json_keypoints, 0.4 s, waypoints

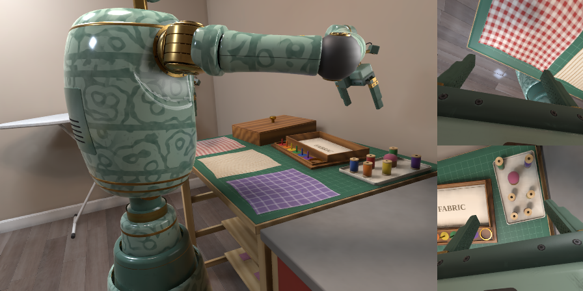R 593 -358 1006, 40 -12 -91, -25 -97 2, 110. L 397 375 948, 0 0 -100, 0 -100 0, 110. Base. Camera -301 -858 1164, 55 79 -26, 80 -59 -8
{"right": {"points": [544.6, -342.8, 1114.9, 609.1, -294.7, 1004.7, 576.4, -420.5, 1007.3]}, "left": {"points": [396.7, 375.1, 1067.9, 396.7, 310.1, 947.9, 396.6, 440.1, 947.8]}, "base": [0.0, 0.0, 0.000]}

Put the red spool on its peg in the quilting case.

{"right": {"points": [544.2, -342.4, 1026.5, 608.9, -294.3, 916.3, 576.2, -420.1, 919.0]}, "left": {"points": [397.1, 375.4, 1067.1, 397.2, 310.3, 947.2, 397.0, 440.3, 947.1]}}
